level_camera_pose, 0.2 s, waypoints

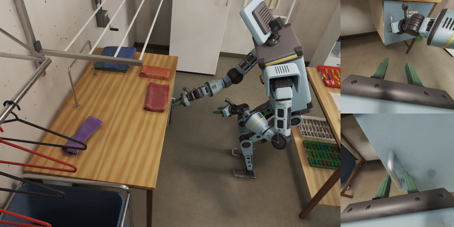R 110 1371 1558, -86 50 -7, -7 1 100, 36. L 408 1263 1391, -61 58 54, 67 2 75, 46. Base. Camera 1994, 4 69 73, 100 -6 0
R528843640414550493493501600036 L602816598439558554567502575046 B500500500

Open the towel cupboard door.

R528843640414550493493501600020 L602816598439558554567502574046
